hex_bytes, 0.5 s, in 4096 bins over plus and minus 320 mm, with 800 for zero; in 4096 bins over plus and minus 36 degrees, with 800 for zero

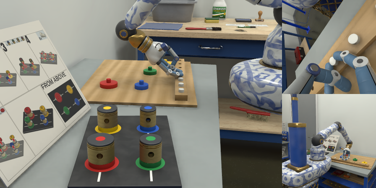R 149 347 1224, 81 59 -1, -59 81 1, 27, tips 0 29 102, 15 10 147, -15 9 148. Base. Camera 399, 0 34 94, 100 0 0

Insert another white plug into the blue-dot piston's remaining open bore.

8057947B07FC7EF818EB5800800800800800800800800800800800800
